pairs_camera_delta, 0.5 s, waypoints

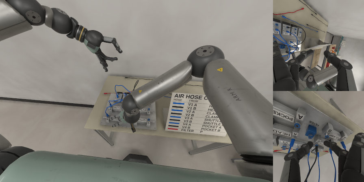R -72 169 626, -22 27 94, -87 37 -31, 29, tips 0 -25 145, 23 100 132, 0 22 146, -23 102 130. L -101 -187 466, 78 30 55, 61 -57 -55, 29, tips 0 24 145, 23 -103 129, 0 -22 147, -23 -101 130. Base. Head 6 49. Camera 1554, 0 -65 -76

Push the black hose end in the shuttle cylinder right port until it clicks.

R: position x=-18 y=-37 z=+42 rotation rx=+0.0 ry=-0.1 rz=+0.0 grip=+1 thumb thumb_x=+0 thumb_y=-1 thumb_z=+0 index index_x=+0 index_y=+4 index_z=-4 middle middle_x=+0 middle_y=+0 middle_z=+0 ring ring_x=+0 ring_y=+2 ring_z=-1 | L: position x=+0 y=+0 z=+0 grip=-1 thumb thumb_x=+0 thumb_y=+0 thumb_z=+0 index index_x=+0 index_y=+1 index_z=+0 middle middle_x=+0 middle_y=+0 middle_z=+0 ring ring_x=+0 ring_y=-1 ring_z=-1 | base forward=+0 left=+0 turn_left=+0.0 | head pan=+0.1 tilt=-0.1
